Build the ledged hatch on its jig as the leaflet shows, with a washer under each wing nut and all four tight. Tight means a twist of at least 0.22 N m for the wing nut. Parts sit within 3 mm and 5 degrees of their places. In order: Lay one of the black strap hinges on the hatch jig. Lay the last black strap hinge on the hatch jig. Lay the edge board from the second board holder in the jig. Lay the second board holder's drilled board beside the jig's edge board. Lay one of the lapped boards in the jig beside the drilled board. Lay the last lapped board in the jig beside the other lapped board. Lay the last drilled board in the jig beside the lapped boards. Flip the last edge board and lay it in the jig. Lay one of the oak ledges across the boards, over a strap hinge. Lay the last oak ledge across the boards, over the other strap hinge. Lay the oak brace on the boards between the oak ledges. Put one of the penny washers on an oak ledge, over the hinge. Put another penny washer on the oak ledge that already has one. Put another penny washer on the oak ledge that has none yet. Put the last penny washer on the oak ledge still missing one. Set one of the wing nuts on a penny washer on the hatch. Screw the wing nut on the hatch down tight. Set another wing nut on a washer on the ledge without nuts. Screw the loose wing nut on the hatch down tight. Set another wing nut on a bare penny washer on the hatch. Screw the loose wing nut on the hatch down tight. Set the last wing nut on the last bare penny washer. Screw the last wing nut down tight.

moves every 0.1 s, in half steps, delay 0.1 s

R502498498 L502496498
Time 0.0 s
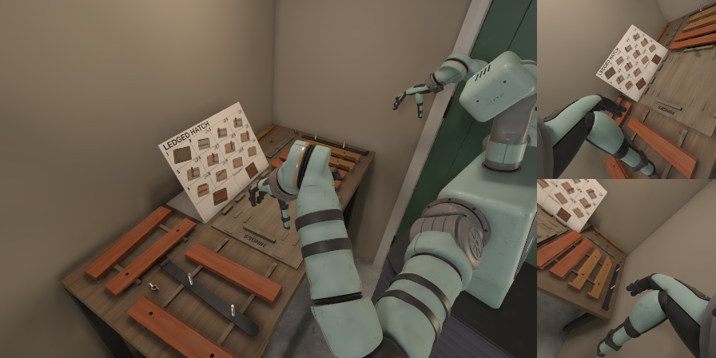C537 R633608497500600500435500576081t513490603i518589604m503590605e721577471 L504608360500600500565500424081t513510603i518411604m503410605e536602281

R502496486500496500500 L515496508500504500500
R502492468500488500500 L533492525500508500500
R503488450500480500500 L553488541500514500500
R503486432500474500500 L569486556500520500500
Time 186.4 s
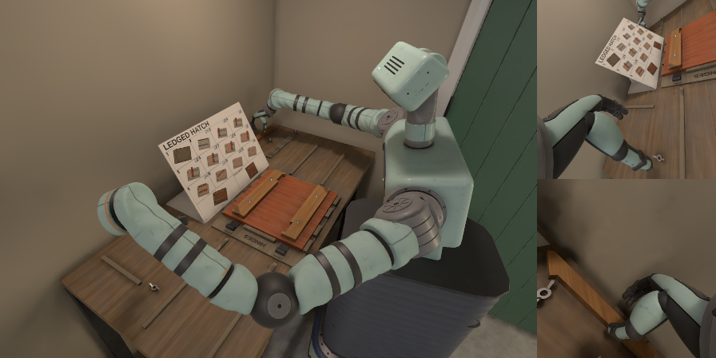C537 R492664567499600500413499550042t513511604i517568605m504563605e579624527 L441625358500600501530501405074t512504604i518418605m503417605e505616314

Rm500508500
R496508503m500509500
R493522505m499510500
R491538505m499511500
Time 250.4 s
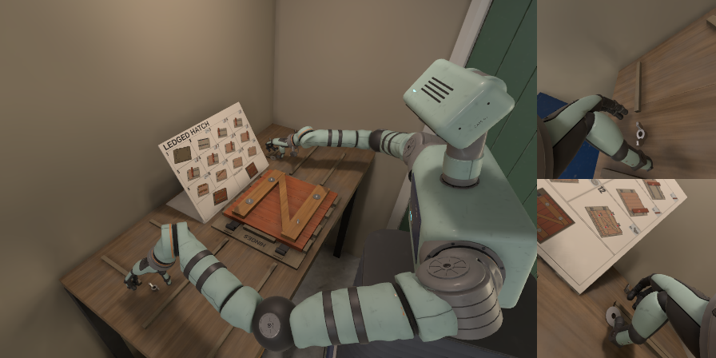C537 R509673523469593519421464549020t514517591i514562592m506537562e614635492 L426670357500600500600500508074t512504604i518418605m503417605e508630311

R503506496
R503520496
R500524498
R500520498502498500500
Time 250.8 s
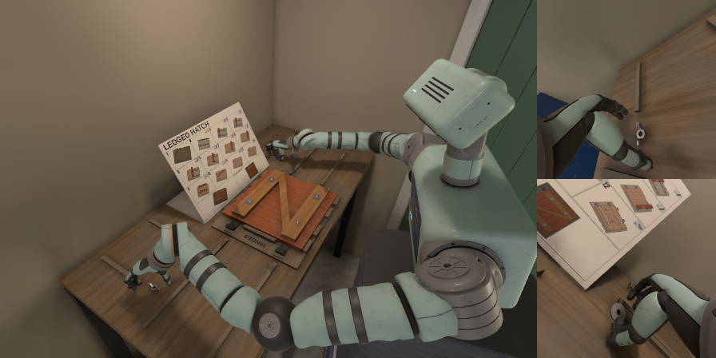C537 R509676523469593519421464549021t514516590i514563592m506537562e614637491 L426670357500600500600500508074t512504604i518418605m503417605e508630311

R503512496
R502512498t501504500i501496500
Rt501508501i501490500
Rt502510501i502488500
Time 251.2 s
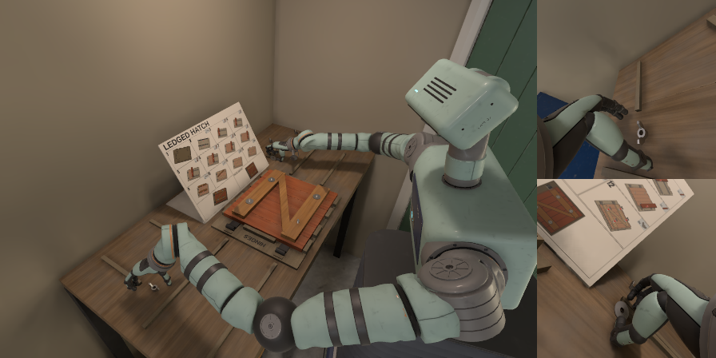C537 R509677522469593519420464548018t513518590i514561592m506537562e614638490 L426670356500600500600500508074t512504604i518418605m503417605e508630311

Rt502510500i501490500
Rt501509499
Rt501507499
Rt500496499i500498499
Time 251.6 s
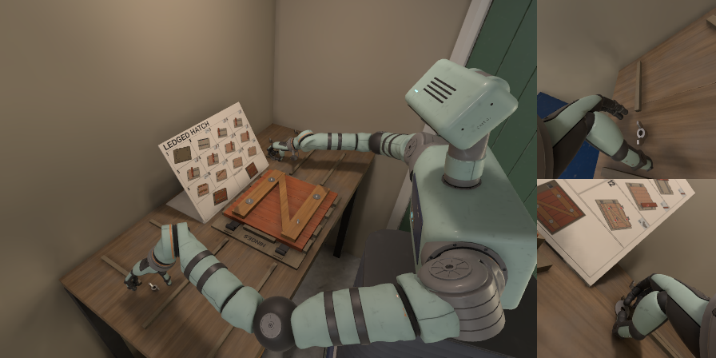C537 R509677522470593519420464548005t514526591i515550592m506537562e614638491 L426670356500600500600500508074t512504604i518418605m503417605e508630311

Rt501498499i501495498m500500498
Rt501499499m500500497
Rt501499500
Rt501500500m500500497
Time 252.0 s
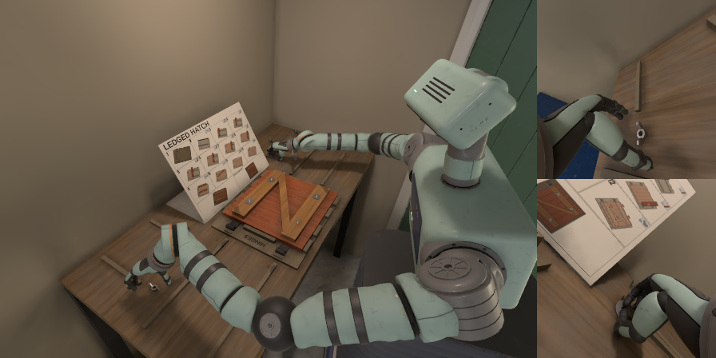C537 R509677523469593519420464548001t514528589i516546590m506537560e614638490 L426670356500600500600500508074t512504604i518418605m503417605e508630311

Rt501501500m500500497
Rt501503501i499504502m500499503
Rt501503502m500499503
Rt501503502
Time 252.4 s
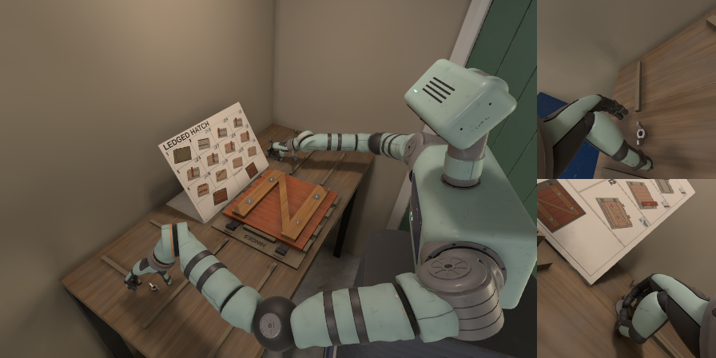C537 R509678523469593520420464548000t514529589i516546591m506536559e614638490 L426670356500600500600500508074t512504604i518418605m503417605e508630311

Rt501502502m500500502
Ri500502501
R500498500m499501501
R500482500500494498500
R500468500503486496500t501495501i499506501
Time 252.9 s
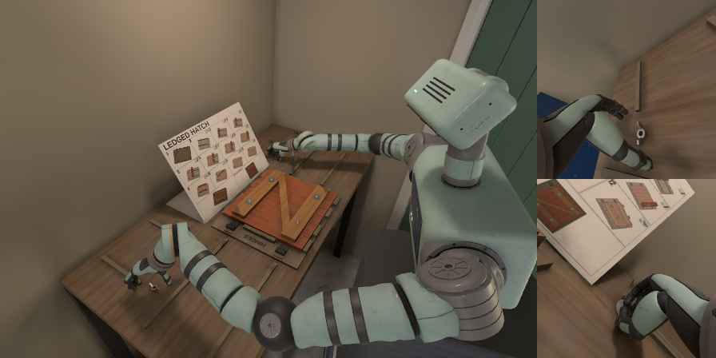C537 R509678523469593520420463548000t515532590i516548591m506536562e614638490 L426670356500600500600500508074t512504604i518418605m503417605e508630311

R500472498505476495500t499490500i498509500
R502484498505470491500t499485499i498513499
R502490498505468491500
R502490498505466491500t499492500
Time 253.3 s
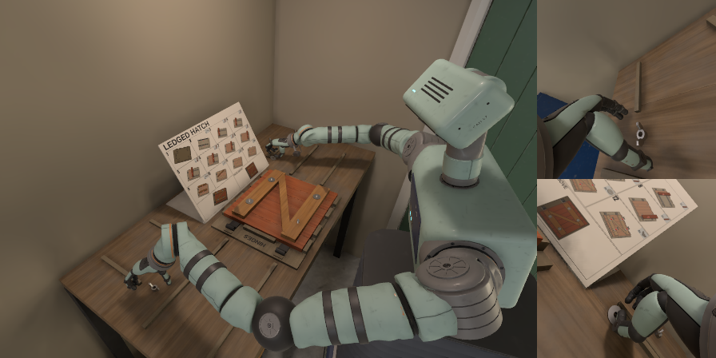C537 R508673523470594517412466533010t515524591i514557592m505537562e614628494 L426670357500600500600500508074t512504604i518418605m503417605e508630311

R502490500507466491500t499497500
R502490500507466491500
R502490498507466491500
R501488496509466493500
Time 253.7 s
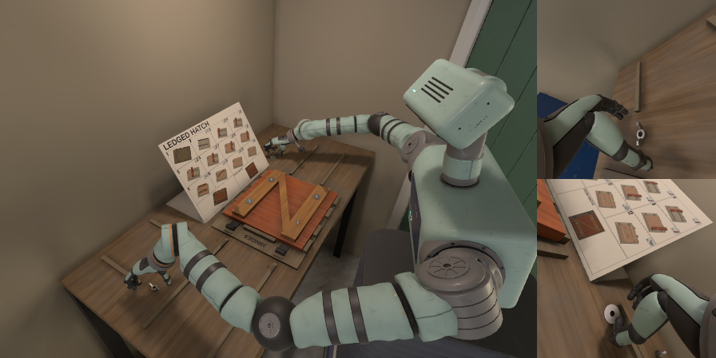C537 R509672523473595515404472508021t514516591i514562591m505537562e611619496 L426670357500600500600500508074t512504604i518418605m503417605e508630311

R501490496509466493500
R501492496509466493500
R501492496511466495500
R501492496511466495500
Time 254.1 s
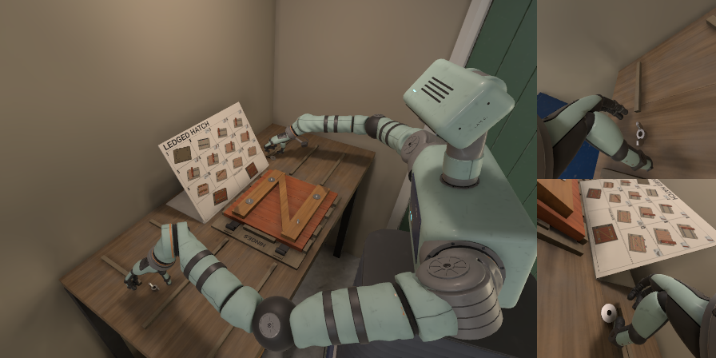C537 R509671523474595515405477481021t513516591i514562591m505537562e608623495 L426670357500600500600500508074t512504604i518418605m503417605e508630311

R501490496510466497500
R503490496510466497500
R503492496512466498500
R503492496512466498500
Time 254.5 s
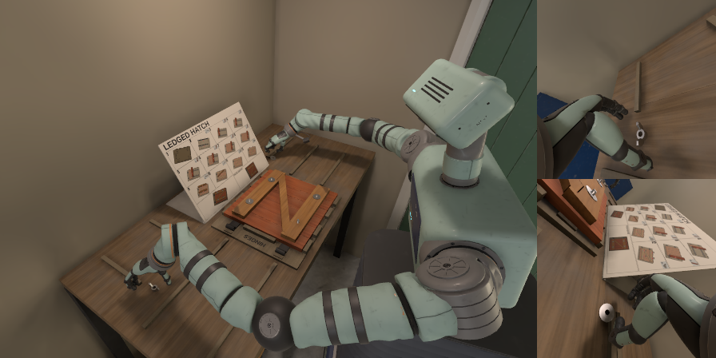C537 R508670523472595515411481458021t513516591i514562591m505537562e603625494 L426670357500600500600500508074t512504604i518418605m503417605e508630311

R502490498512468498500
R500496498510472499500
R502510498506480499500
R503518496504488499500
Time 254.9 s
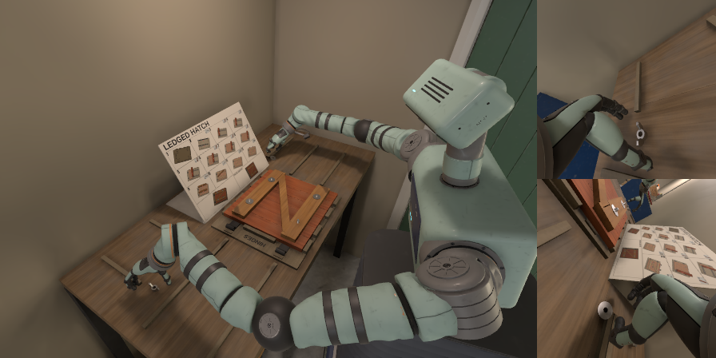C537 R508669523469594517427488433021t513516591i514562591m505537562e597626492 L426670357500600500600500508074t512504604i518418605m503417605e508630311

R503510496
hold
hold
R501512496
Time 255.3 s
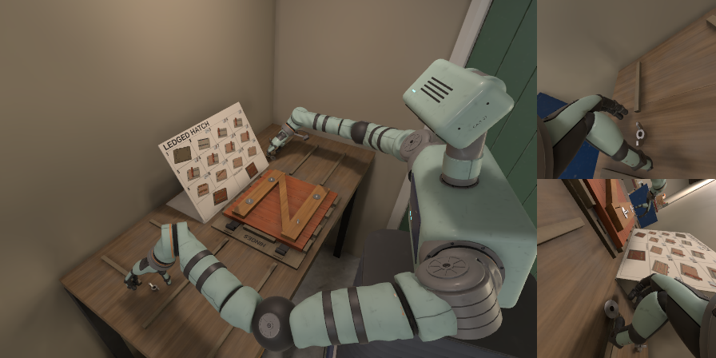C537 R508672523469593516431489429021t513516591i514562591m505537562e595627491 L426670357500600500600500508074t512504604i518418605m503417605e508630311

R501526496500500502500
R503524496
R503516496500500500500
hold
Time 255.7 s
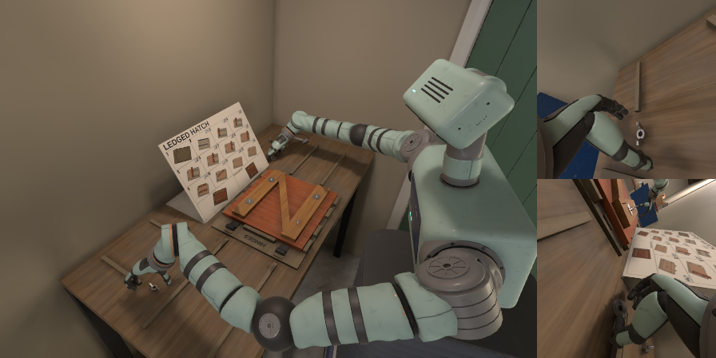C537 R508677523468593516431488429021t513516591i514562591m505537562e594629490 L426670357500600500600500508074t512504604i518418605m503417605e508630311

hold
hold
Rt501506500i501495500
Rt501511500i501489501
Rt501511500i501489501
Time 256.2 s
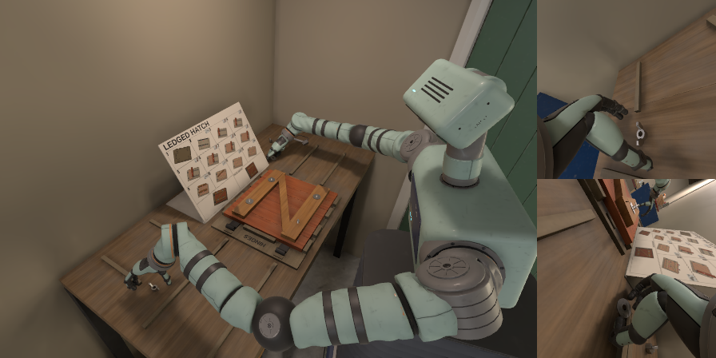C537 R508678523468593516431489429019t513517591i514562591m505537562e594630490 L426670357500600500600500508074t512504604i518418605m503417605e508630311

R503496496t501508500
Rt500497499i500499498
Rt500499498i501497497m501500498
Ri501497497m501500497
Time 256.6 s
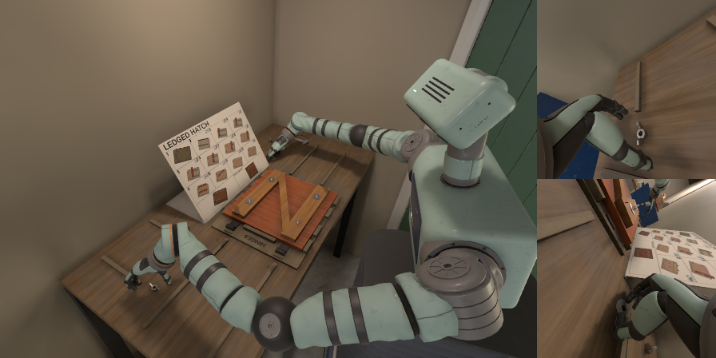C537 R508678523468593516431489429011t514523592i514556593m505537562e594630490 L426670357500600500600500508074t512504604i518418605m503417605e508630311

Rt501503499i501495499
Rm500500497
hold
Rm500500497
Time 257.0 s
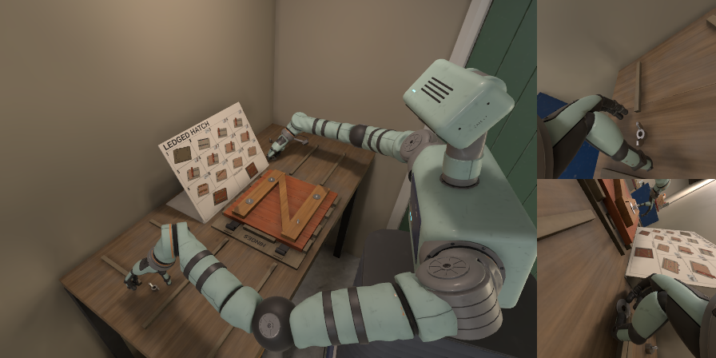C537 R508678523468593516431489429011t514522590i515555592m506537559e594630490 L426670357500600500600500508074t512504604i518418605m503417605e508630311

R502484498
R502460498i500496498
R507432493500500500500e516466516
R518412484498500498500
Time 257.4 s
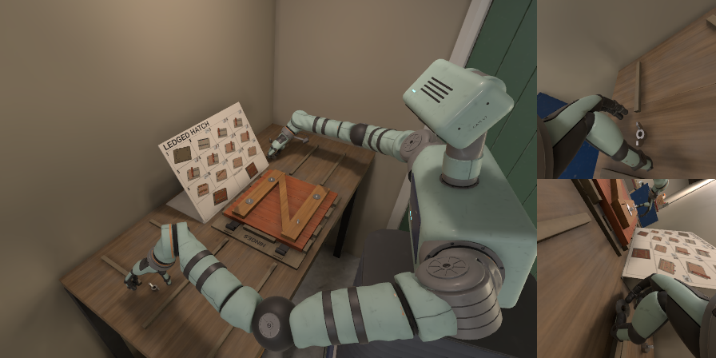C537 R508675523468593516431489429011t515522591i515555592m506537556e595628491 L426670357500600500600500508074t512504604i518418605m503417605e508630311

R540420471497498496500
R562446456495496493500
R572472441493494491500
R570488427493494489500
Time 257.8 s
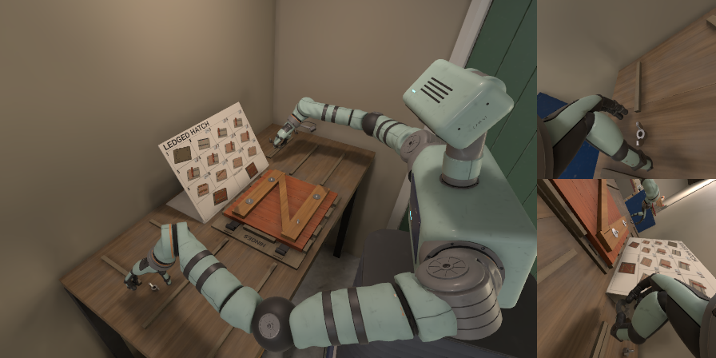C537 R516659517471595515431490428011t515522591i514555592m506537556e608619496 L426670357500600500600500508074t512504604i518418605m503417605e508630311

R554496414493494489500
R533498404493496489500e530466502
R514498399493496491500
R502498395495496491500
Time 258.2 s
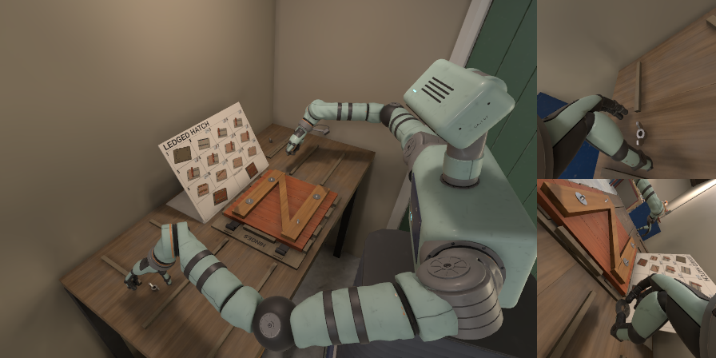C537 R528659499478597511433493426011t515522591i515555592m506537556e622610497 L426670357500600500600500508074t512504604i518418605m503417605e508630311

R496496395495496493500
R496496397495496493500
R496496395495496493500
R494496394495496493500
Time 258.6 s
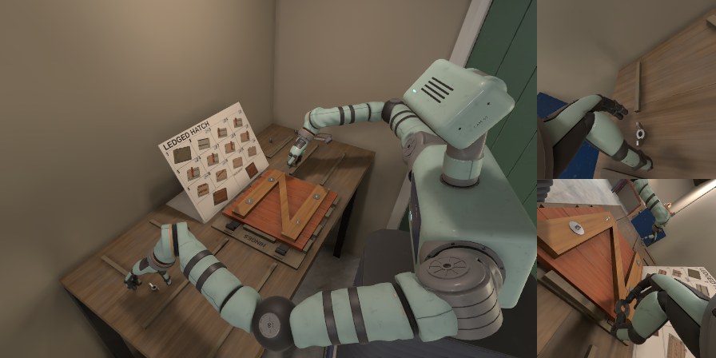C537 R528659477484598508434495425011t515522591i515555591m506537556e621608497 L426670357500600500600500508074t512504604i518418605m503417605e508630311

R494498394495496493500
R494498396497496494500
R494496396497496494500
R494496396495498493500
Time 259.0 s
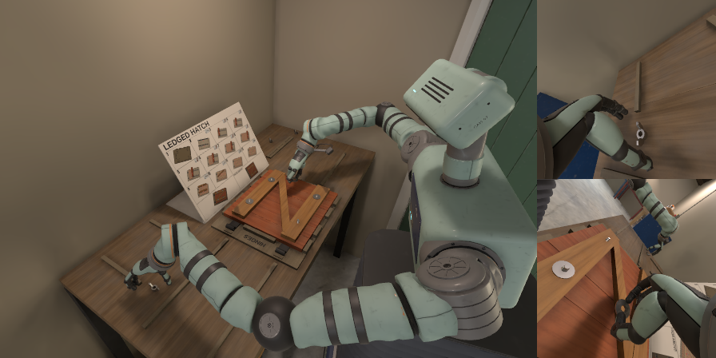C537 R527659457489599505436497423011t515522591i515555591m506537556e612612497 L426670357500600500600500508074t512504604i518418605m503417605e508630311

R496496397495498493500
R496496397497496494500t500503499i501495499m500501499
R494498398497496494500t500503499
R494498398497498494500t500503499i501496499
